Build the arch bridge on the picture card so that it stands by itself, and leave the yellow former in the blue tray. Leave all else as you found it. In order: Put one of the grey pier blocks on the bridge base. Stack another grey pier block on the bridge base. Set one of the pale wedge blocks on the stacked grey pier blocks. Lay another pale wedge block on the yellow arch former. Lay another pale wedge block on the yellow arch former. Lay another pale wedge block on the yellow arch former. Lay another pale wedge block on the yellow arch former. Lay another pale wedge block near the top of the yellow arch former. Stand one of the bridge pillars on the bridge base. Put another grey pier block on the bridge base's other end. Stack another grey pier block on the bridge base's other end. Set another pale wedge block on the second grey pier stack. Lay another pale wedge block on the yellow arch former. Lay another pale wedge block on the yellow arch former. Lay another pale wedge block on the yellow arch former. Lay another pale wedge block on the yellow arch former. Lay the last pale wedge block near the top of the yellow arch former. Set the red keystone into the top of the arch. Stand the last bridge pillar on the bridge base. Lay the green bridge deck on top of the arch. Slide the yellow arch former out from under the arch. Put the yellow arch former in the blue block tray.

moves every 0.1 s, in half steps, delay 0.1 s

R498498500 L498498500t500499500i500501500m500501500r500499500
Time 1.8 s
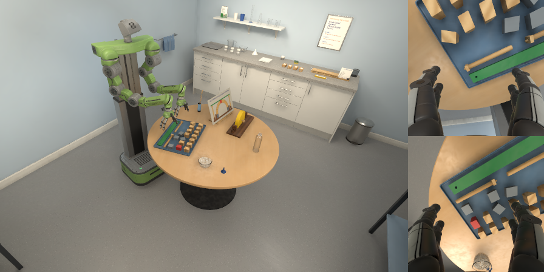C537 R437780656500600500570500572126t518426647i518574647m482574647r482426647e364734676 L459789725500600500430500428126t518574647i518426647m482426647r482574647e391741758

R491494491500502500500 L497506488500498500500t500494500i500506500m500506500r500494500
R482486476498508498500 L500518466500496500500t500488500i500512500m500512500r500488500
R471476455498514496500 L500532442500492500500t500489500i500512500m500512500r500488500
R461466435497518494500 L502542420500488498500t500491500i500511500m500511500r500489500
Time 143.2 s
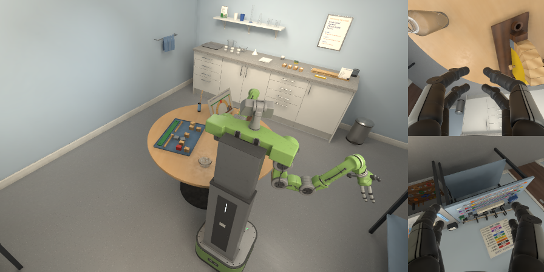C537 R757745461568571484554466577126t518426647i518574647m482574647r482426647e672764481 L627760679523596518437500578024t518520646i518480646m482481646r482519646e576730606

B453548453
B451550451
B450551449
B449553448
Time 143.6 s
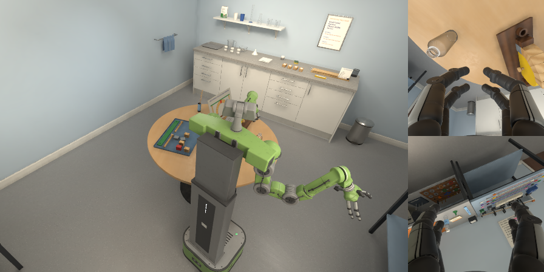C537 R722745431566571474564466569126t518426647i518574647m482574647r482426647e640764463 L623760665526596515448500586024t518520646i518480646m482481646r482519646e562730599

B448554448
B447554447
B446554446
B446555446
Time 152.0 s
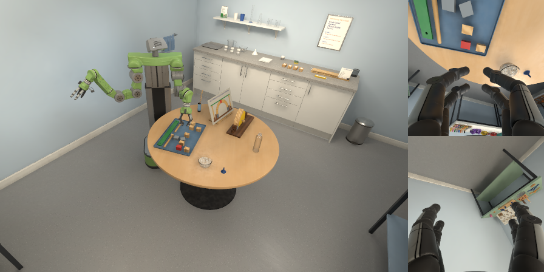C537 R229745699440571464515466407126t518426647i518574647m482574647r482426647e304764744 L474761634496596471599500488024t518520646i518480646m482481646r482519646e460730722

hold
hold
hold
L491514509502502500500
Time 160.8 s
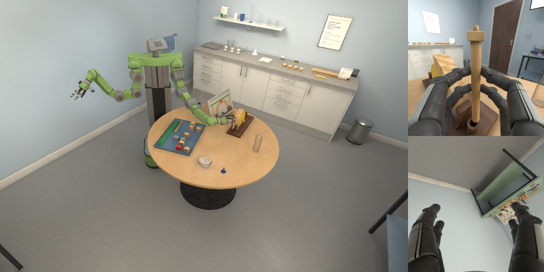C537 R229745699440571464515466407126t518426647i518574647m482574647r482426647e304764744 L588785700596500528528499404010t518513645i518486646m482487646r482513645e480772742

hold
hold
hold
L502510504
L501518506502500500500
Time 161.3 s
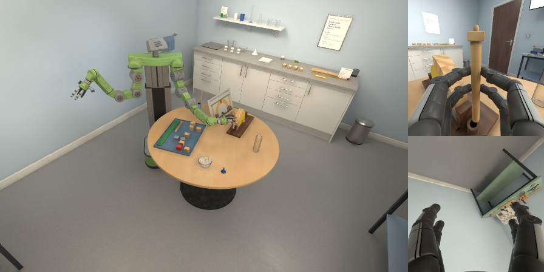C537 R229745699440571464515466407126t518426647i518574647m482574647r482426647e304764744 L588785700596500528528500404010t518513645i518486646m482487646r482513645e480772742

L501522506
L501518506502500500500
L501516506
L502512504
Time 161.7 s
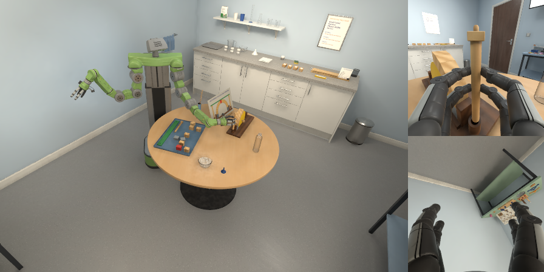C537 R229745699440571464515466407126t518426647i518574647m482574647r482426647e304764744 L588789701596500528528501404010t518513645i518486646m482487646r482513645e481773742

L500508502
L500510502
L500514502
L500516502
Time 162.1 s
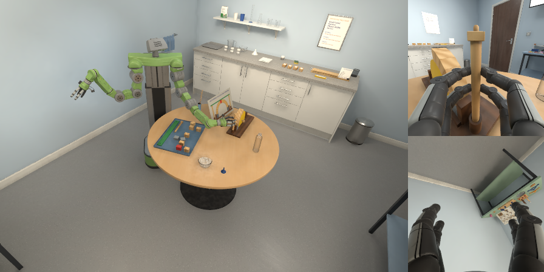C537 R229745699440571464515466407126t518426647i518574647m482574647r482426647e304764744 L588792701596500528528502404010t518513645i518486646m482487646r482513645e481773742

L500520502i500540473
L500524502
L500520502
L500518502
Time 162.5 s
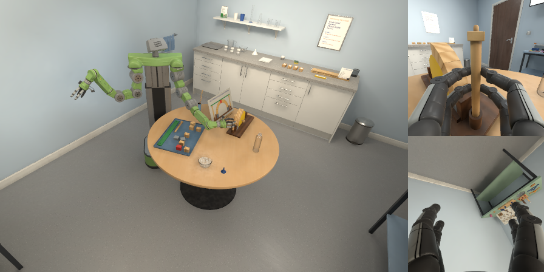C537 R229745699440571464515466407126t518426647i518574647m482574647r482426647e304764744 L588796701596500528528502404010t518513645i518486645m482487646r482513645e482773741

L500512502
hold
hold
hold
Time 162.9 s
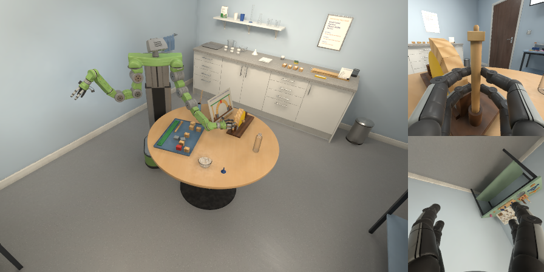C537 R229745699440571464515466407126t518426647i518574647m482574647r482426647e304764744 L588799701596500528528502404010t518513645i518486645m482487646r482513645e482773740

hold
Lt500485493i500523489m500523489r500478490
Lt499500500i500501500m500501500r500499500
Lt500501500i500499500m500499500r500501500
Lt500501500i500499500m500499500r500501500
Lt500501499i500499499m500499499r500501499
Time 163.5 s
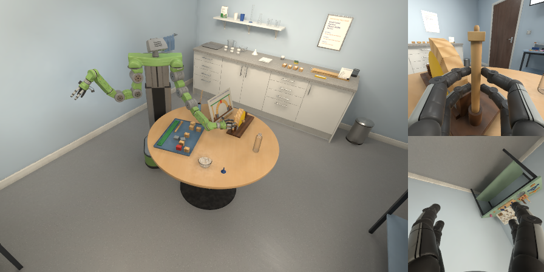C537 R229745699440571464515466407126t518426647i518574647m482574647r482426647e304764744 L588799701596500528528502404015t518515646i518484646m482484646r482516646e482773740

Lt500502500i500498500m500498500r500502500
Lt500509500i500491500m500490500r500509500
Lt500510501i500491501r500510501
hold
Lr500504500
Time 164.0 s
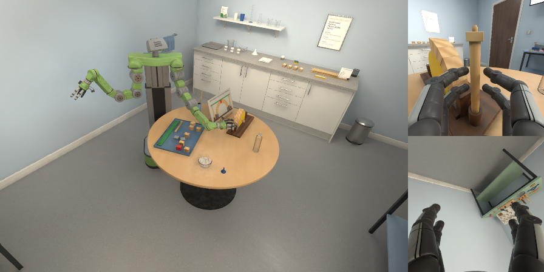C537 R229745699440571464515466407126t518426647i518574647m482574647r482426647e304764744 L588799701596500528528502404029t518523646i518477646m482477646r482522646e482773740

Lr500501500
hold
hold
L482500498t500506500i500494500m500494500r500506500
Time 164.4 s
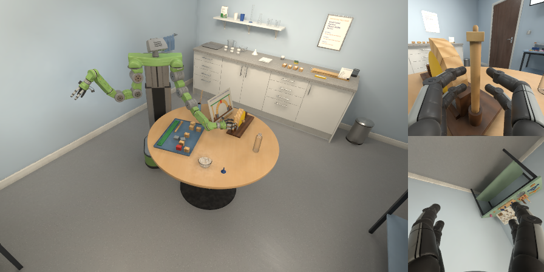C537 R229745699440571464515466407126t518426647i518574647m482574647r482426647e304764744 L588799701596500528528502404035t518526647i518474647m482474646r482526646e482773740

L463500492t500508500i500492500m500492500r500508500
L441498486498498502500
L429496484497496506500
L427498488493488513500
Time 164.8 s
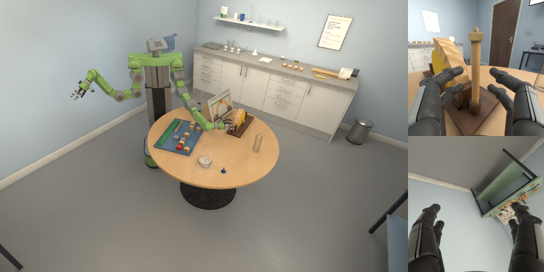C537 R229745699439571464515466407126t518426647i518574647m482574647r482426647e304764744 L581799699596500528528501404049t518533647i518468647m482468646r482532646e478776741

L432496495488480521500
L436496497485478527500
L436498497485476529500
L438496497483476528500
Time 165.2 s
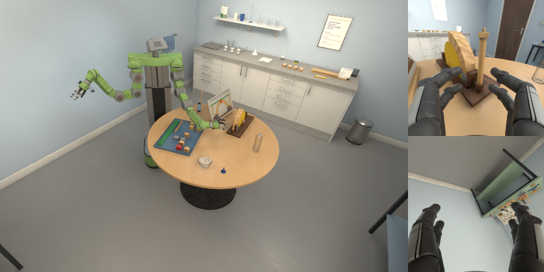C537 R229745699440571464515466407126t518426647i518574647m482574647r482426647e304764744 L566799697591516538538499408051t518534647i518466647m482466646r482534646e471775739

L438494497483476528500
L438496499485474531500
L438494499485474531500
L442496500485476529500
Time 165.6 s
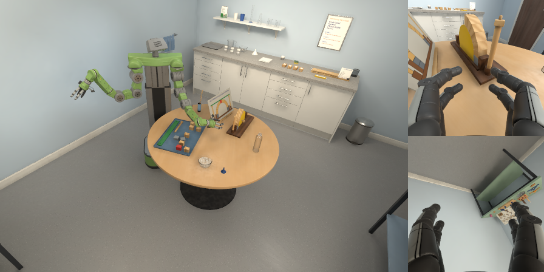C537 R229745699440571464515466407126t518426647i518574647m482574647r482426647e304764744 L552799696579538549553498416051t518534647i518466647m482466646r482534646e469771735

L448498501485478525500
L460496500488482521500
L472496501492488515500
L486498501497492508500
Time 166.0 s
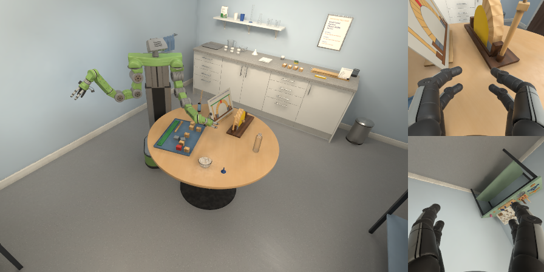C537 R229745699440571464515466407126t518426647i518574647m482574647r482426647e304764744 L541799696563556554565500424051t518534647i518466647m482466646r482534646e469766732

hold
L502498502
hold
B499499499
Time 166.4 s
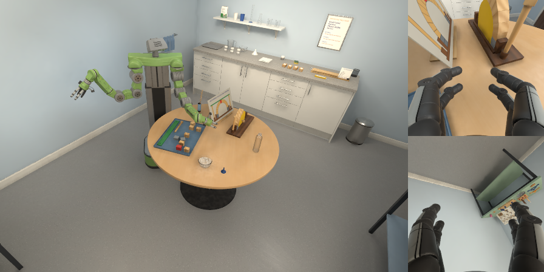C537 R229745699440571464515466407126t518426647i518574647m482574647r482426647e304764744 L539799696560558555568501426051t518534647i518466647m482466646r482534646e469764731

B493495495
B481488487
B468480478
B458473471
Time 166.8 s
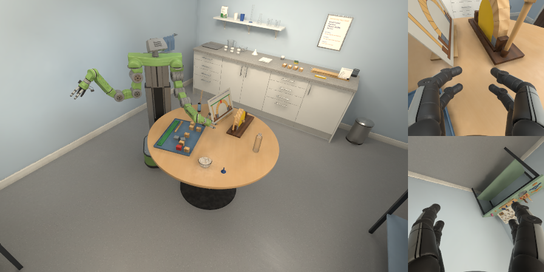C537 R226744703439571465514466407126t518426647i518574647m482574647r482426647e301764749 L535800695560558555566502425051t518534647i518466647m482466646r482534646e465764733

B453469467
B452469467
B456472470
B465478476
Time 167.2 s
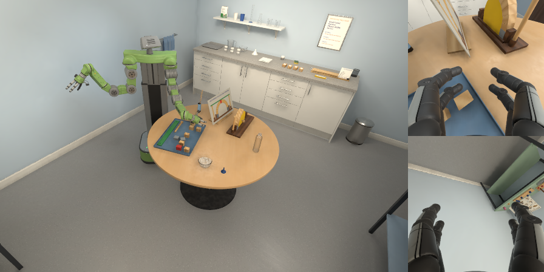C537 R200745738436571470505465406126t518426647i518574647m482574647r482426647e281764774 L508798701565558548559500419051t518534647i518466647m482466646r482534646e444764743

L508508497500500502500 B477485483
B490494492
hold
hold
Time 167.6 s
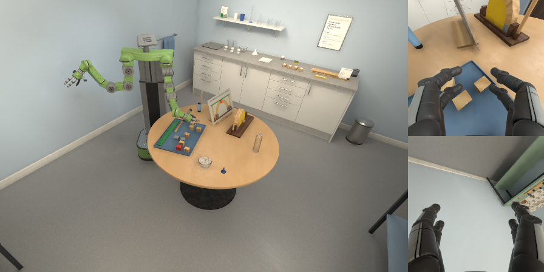C537 R189745757435571473500465406126t518426647i518574647m482574647r482426647e271763789 L494798705568559545555500416051t518534647i518466647m482466646r482534646e432764750

hold
L498496504
hold
hold
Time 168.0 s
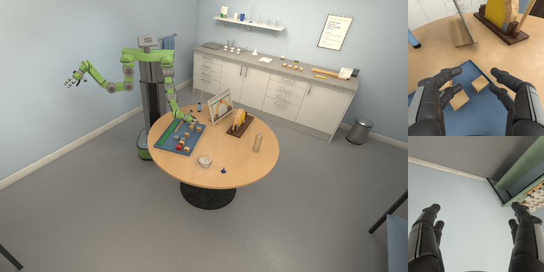C537 R190745755435571474500466406126t518426647i518574647m482574647r482426647e272764788 L496799703567559545555501417051t518534647i518466647m482466646r482534646e433764750

hold
hold
hold
hold
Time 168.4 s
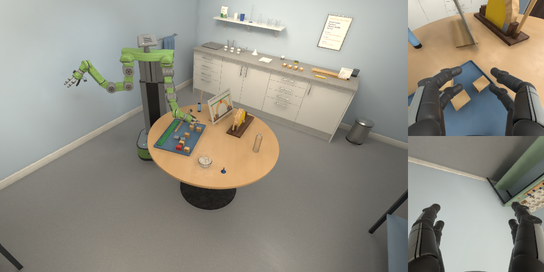C537 R190745756435571474500466406126t518426647i518574647m482574647r482426647e272764789 L495799703567559545555501417051t518534647i518466647m482466646r482534646e432764750

L492500497496496504500
L483502488489492507500
L472506477485488510500
L463510470480484516500
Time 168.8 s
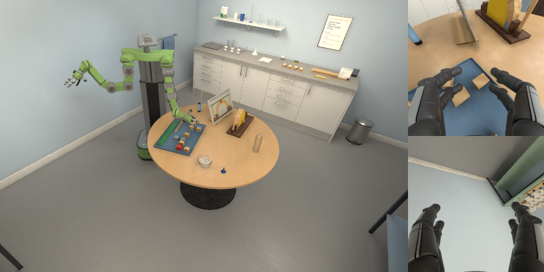C537 R190745756435571474500465406126t518426647i518574647m482574647r482426647e272764789 L493799702565562545557499418051t518534647i518466647m482466646r482534646e433762748

L457510465478482518500
L455508465476480520500
L455510465474480519500
L455510465474480519500
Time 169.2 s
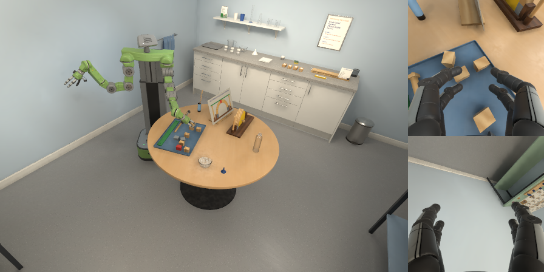C537 R190745756435571474500466406126t518426647i518574647m482574647r482426647e272764789 L484802694551575542568495427051t518534647i518466647m482466646r482534646e433754743

L455510465476480520500
L456510463476480520500
L455512465474480519500
L455510465474480519500e502498496
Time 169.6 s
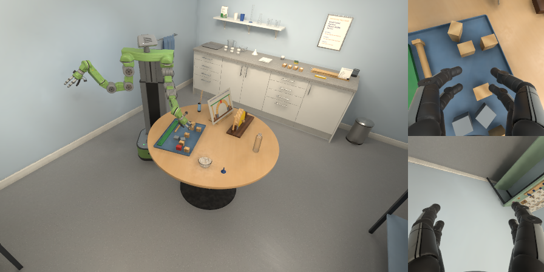C537 R190745756435571474500466406126t518426647i518574647m482574647r482426647e272764789 L474805686535587534579492439051t518534647i518466647m482466646r482534646e433748740

L455510465474480519500
L455512465474480519500
L455512465476480520500
L457512467476480520500
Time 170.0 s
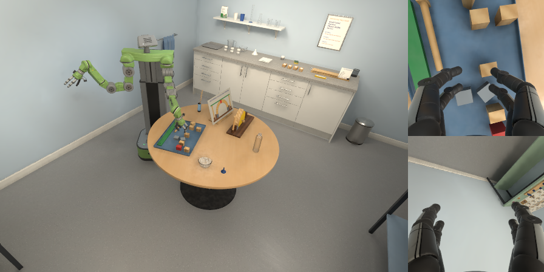C537 R190745756434571474500466406126t518426647i518574647m482574647r482426647e271764789 L464808677519596520588493453051t518534647i518466647m482466646r482534646e433748740

L459510470476480520500
L463510472478482518500
L472508479485488512500
L481504486489492509500
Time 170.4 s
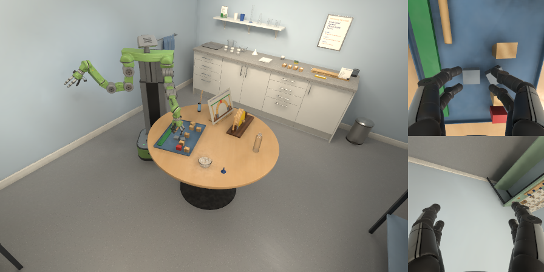C537 R190745756435571474500466406126t518426647i518574647m482574647r482426647e271764789 L454811670504600505594498467051t518534647i518466647m482466646r482534646e433750741

L491502493493496505500
hold
hold
hold
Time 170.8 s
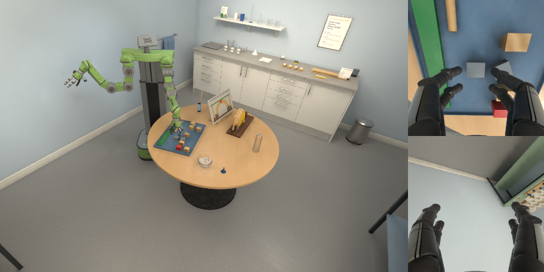C537 R190745756435571474500466406126t518426647i518574647m482574647r482426647e271764789 L452811667500600500595500470051t518534647i518466647m482466646r482534646e433751742

L500516504
L499532506
L499538506
L500534504
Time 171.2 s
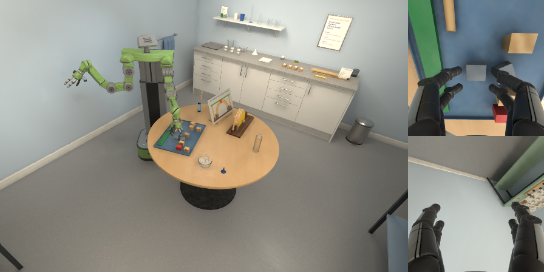C537 R190745756435571474500466406126t518426647i518574647m482574647r482426647e271764789 L451816668500600500595500470051t518534647i518466647m482466646r482534646e433753742

L500530502498500500500
L500526502
L502516502
hold
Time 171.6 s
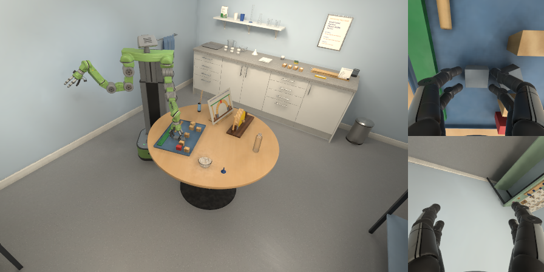C537 R190745756435571474500466406126t518426647i518574647m482574647r482426647e271764789 L451822668500600500595500470051t518534647i518466647m482466646r482534646e433756743

hold
hold
L500498504
Lt500497500i500503500m500502500r500497500
L500500502t500495500i500505500m500505500r500495500
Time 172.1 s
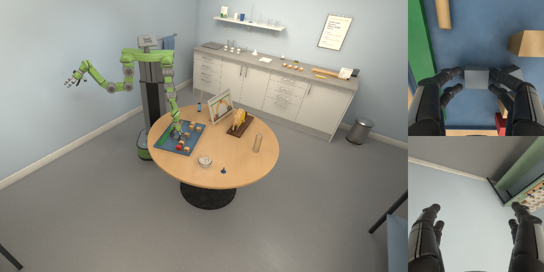C537 R190745756435571474500466406126t518426647i518574647m482574647r482426647e271764789 L451822668500600500595500470051t518534647i518466647m482466646r482534646e433757743

L500502500
Lt500496499i500506499m500505499r500495499
Lt500486496i500521494m500520495r500480495
Lt500477493i500532488m500531489r500468489
Lt500480494i500528490m500527491r500472491
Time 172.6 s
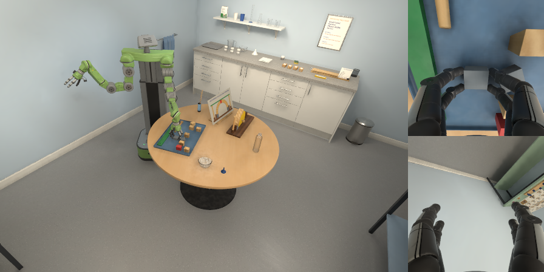C537 R190745756435571474500466406126t518426647i518574647m482574647r482426647e271764789 L451823668500600500595500470041t518529646i518472646m482472646r482529646e433757743

L502494502t500486496i500520494m500519495r500480494
L502480504t501491498i500514496m500513497r500487497
L502460504t501494499i500510498m500509498r500491498
L502438502t500496499i500507498m500506499r500494499
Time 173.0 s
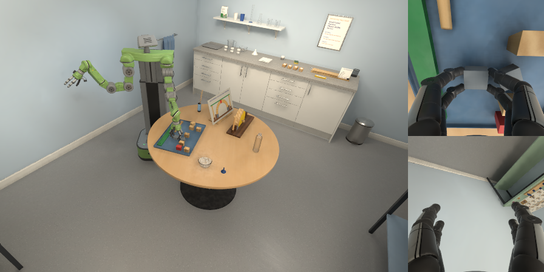C537 R190745756435571474500466406126t518426647i518574647m482574647r482426647e271764789 L451820668500600500595500470040t518528646i518472646m482472646r482528646e432756743

L500426502t500497499i500505499m500504499r500496499
L500432502502500500500t500498499i500504499m500502499r500497499
L502446502i500503500m500502500
L502468500t500495499i500507499m500506499r500493499
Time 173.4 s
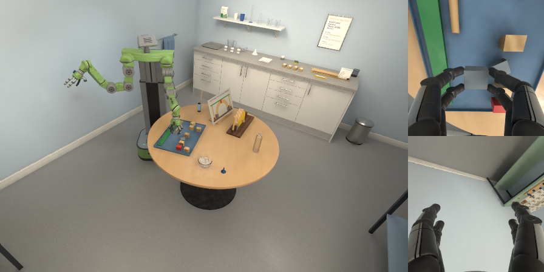C537 R190745756435571474500466406126t518426647i518574647m482574647r482426647e271764789 L451806668500600500595500470041t518529646i518471646m482471646r482529646e432750743

Lt500492498i500512497m500511498r500488497
Lt500490497i500516495m500515496r500485496
Lt500491498i500514496m500513497r500487497
Lt500493499i500511498m500510498r500490498
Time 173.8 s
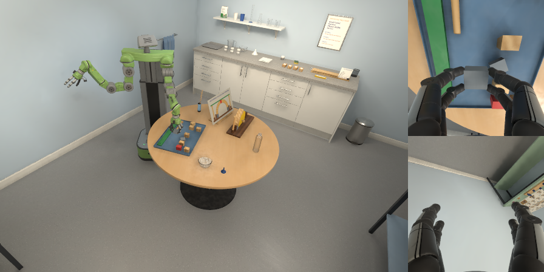C537 R190745756435571474500466406126t518426647i518574647m482574647r482426647e271764789 L451804668500600500595500470040t518528646i518472646m482472646r482528646e433747742

R502494502e504492500 L502494504t500494499i500510498m500509498r500491498e500508498
R502484502e502484500 L502484502t500494499i500509498m500508498r500492498e500500498
R502472502e498476498 L502474502t500496499i500507499m500506499r500493499e500484498
R502466504e496470498 L500466502i500506499m500505499r500494499e500472498
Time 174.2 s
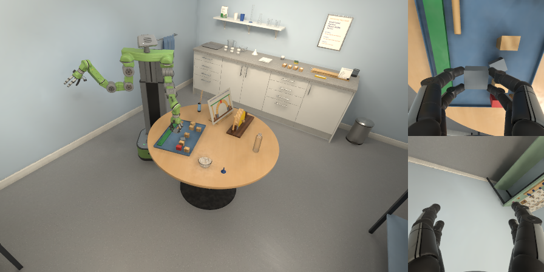C537 R190743756435571474500466406126t518426647i518574647m482574647r482426647e272762789 L451802668500600500595500470040t518528646i518472646m482472646r482528646e433748742

R502468504e498470498 L500468502t500497499m500504499r500495499e500470498
R502472502e500474498 L500472502i500506499e500472498
R502474502e500476498 L502476502e500474500
R502472502e500474498 L502474502t500496500m500506499r500494499e500474500
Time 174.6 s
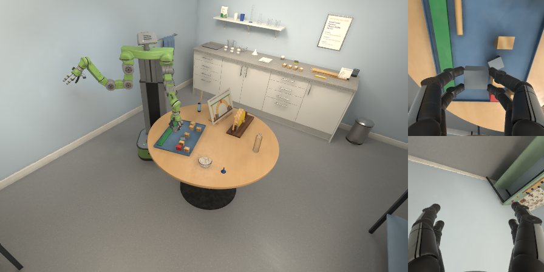C537 R190736756435571474500466406126t518426647i518574647m482574647r482426647e271756789 L451795668500600500595500470041t518529646i518471647m482471646r482529646e433742742

R502472502e500474500 L502474502t500494499i500509498m500508498r500492498e500474500
R502474502e500474498 L502472502i500510498m500509498r500491498e500474500
R502474502e500476498 L500474504e500474500
R502472502e500474498 L500472502t500495499i500508498m500507499r500492498e500472500
